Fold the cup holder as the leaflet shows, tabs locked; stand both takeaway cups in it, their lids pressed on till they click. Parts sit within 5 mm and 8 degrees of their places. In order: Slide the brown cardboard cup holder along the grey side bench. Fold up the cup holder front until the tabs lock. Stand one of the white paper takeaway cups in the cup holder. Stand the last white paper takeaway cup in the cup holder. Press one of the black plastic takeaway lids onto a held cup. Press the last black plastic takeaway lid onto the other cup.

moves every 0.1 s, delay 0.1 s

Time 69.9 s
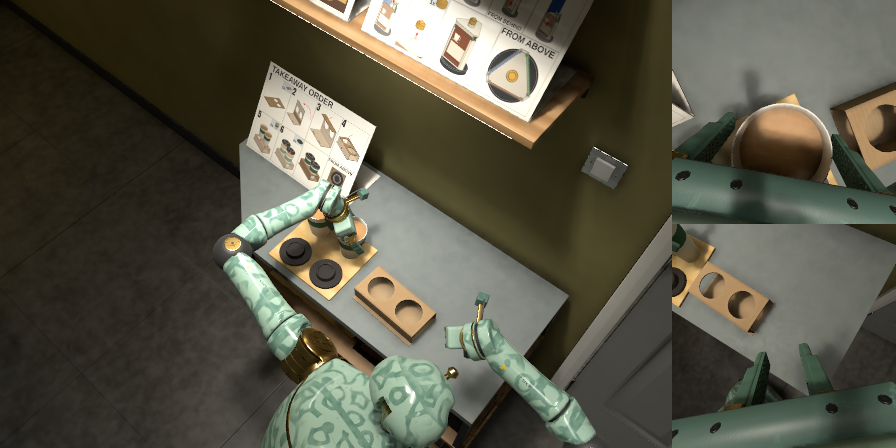C556 R573851408499589545600500501036e620820330 L512883501539592508521500402110e437825449

hold
hold
L499500499500500500474
hold
hold
L500499500
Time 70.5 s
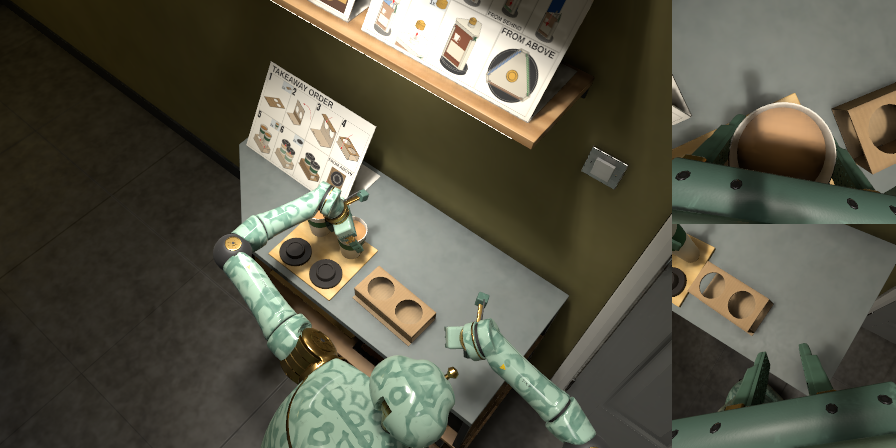C556 R573851408499589545600500501036e620820330 L512884501539592508521500402089e437825449

L500498500
L500490500
L500480499
L501466497500501500500
L504458491500503500500
L514467477500508500500
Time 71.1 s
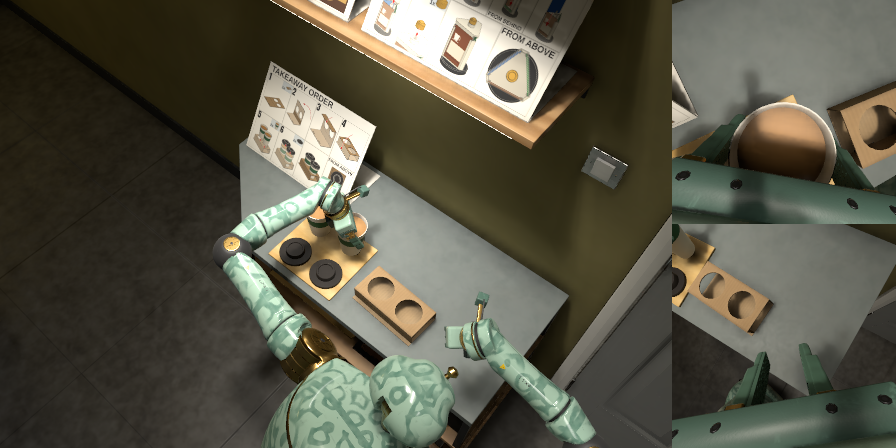C556 R573851408499589545600500501036e620820330 L513876500539592508520500402089e436825449

L523481461500512499500
L529492452500515499500
L529496450500516500500
L528498452500517500500
L526498456499515499500
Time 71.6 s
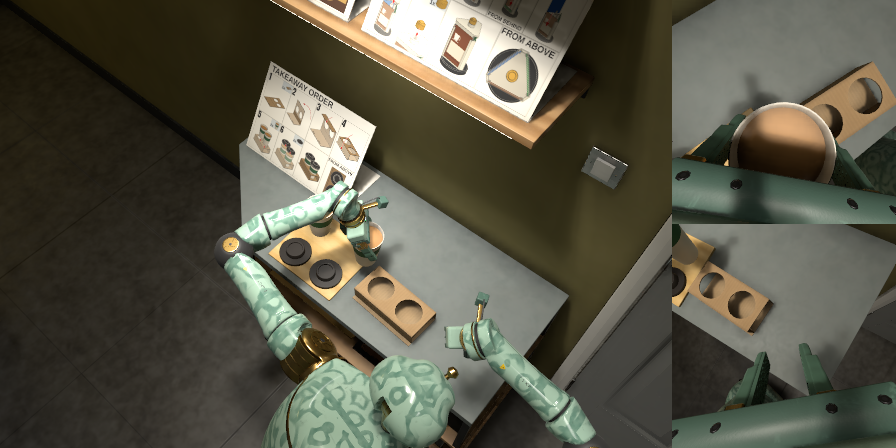C556 R573851408499589545600500501036e620820330 L524867481540592500499501400089e438825450

L520498465499512499500
L514498475500508500500
L507498487500504500500
L502498495
hold
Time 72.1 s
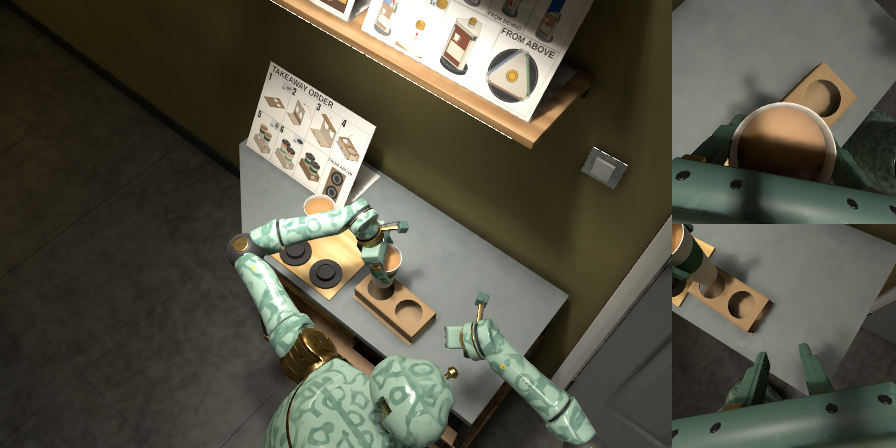C556 R573852408499589545600500501036e620820330 L534867466539592492480500402089e443832454

hold
L505498493
L511498485
L517498478e517513509
L521498473
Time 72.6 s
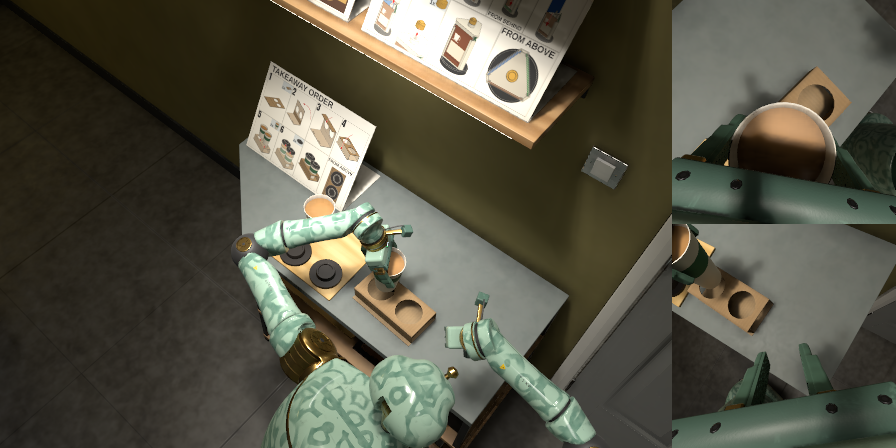C556 R573852408499589545600500501036e620820330 L538867460539592492481500402089e447836456

L524498470500501500500
L524499469
L522503472
L518509476
L511516484
